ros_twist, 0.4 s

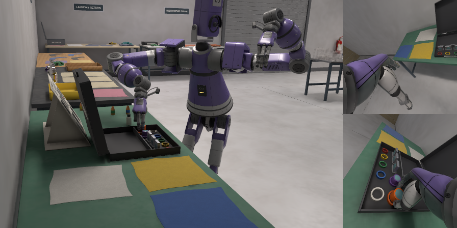R 453 -164 43, 0 0 -100, 94 35 0, 31, tips 15 22 124, 24 68 125, 6 68 125, -10 43 55. L 351 364 383, 0 0 -100, -100 0 0, 96, tips 15 12 123, 21 -106 124, 4 -106 125, -13 -107 122. Base. Camera 1854 599 556, -88 -38 -27, -41 91 3

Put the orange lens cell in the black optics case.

right_twist: {linear: {x: 0.000, y: 0.000, z: -0.011}, angular: {x: 0.00, y: 0.00, z: 0.00}}
right_gripper: {position: 0.016}
right_thumb: {thumb_x: 0.000, thumb_y: 0.000, thumb_z: 0.000}
right_index: {index_x: 0.000, index_y: 0.000, index_z: 0.000}
right_middle: {middle_x: 0.000, middle_y: 0.000, middle_z: 0.000}
right_ring: {ring_x: 0.000, ring_y: 0.000, ring_z: 0.000}
left_twist: {linear: {x: 0.000, y: 0.000, z: 0.000}, angular: {x: 0.00, y: 0.00, z: 0.00}}
left_gripper: {position: 0.096}
left_thumb: {thumb_x: 0.000, thumb_y: 0.000, thumb_z: 0.000}
left_index: {index_x: 0.000, index_y: 0.000, index_z: 0.000}
left_middle: {middle_x: 0.000, middle_y: 0.000, middle_z: 0.000}
left_ring: {ring_x: 0.000, ring_y: 0.000, ring_z: 0.000}
cmd_vel: {linear: {x: 0.000, y: 0.000}, angular: {z: 0.000}}
